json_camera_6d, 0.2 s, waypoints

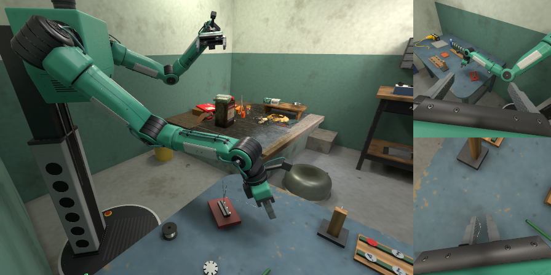R 192 222 590, 42 86 29, -6 34 -94, 18. L 19 -409 892, -4 75 -66, -99 4 10, 110. Camera 527, 0 -91 -41
{"right": {"position": [0.192, 0.222, 0.590], "rotation": [0.905, -0.379, -0.192, -0.056, 0.343, -0.938], "gripper": 0.018}, "left": {"position": [0.019, -0.409, 0.892], "rotation": [-0.102, -0.664, -0.741, -0.994, 0.039, 0.102], "gripper": 0.110}}

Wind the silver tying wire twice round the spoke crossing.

{"right": {"position": [0.192, 0.221, 0.589], "rotation": [0.906, -0.379, -0.187, -0.052, 0.339, -0.939], "gripper": 0.018}, "left": {"position": [0.019, -0.409, 0.892], "rotation": [-0.104, -0.663, -0.741, -0.994, 0.040, 0.103], "gripper": 0.110}}
